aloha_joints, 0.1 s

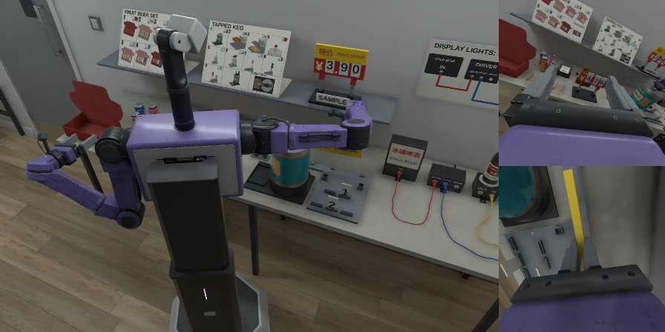R joints 76 99 84 87 88 74 -103, 394 -596 941, 19 20 -96, 89 -46 8, 12. L joints -9 -4 -90 138 62 133 -83, 245 427 1156, 90 -43 -7, -40 -89 20, 94. Torso joints 834. Base. Camera -895 -188 1977, 75 0 -66, -4 -100 -4
[-0.150, -0.073, -1.567, 2.412, 1.081, 2.323, -1.452, 1.00, 1.324, 1.732, 1.474, 1.519, 1.536, 1.296, -1.799, 0.13, 0.834, 0.000, 0.000, 0.000]

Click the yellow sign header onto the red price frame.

[-0.150, -0.072, -1.568, 2.410, 1.081, 2.323, -1.452, 1.00, 1.361, 1.795, 1.568, 1.774, 1.350, 1.334, -1.557, 0.00, 0.834, 0.000, 0.000, -0.001]
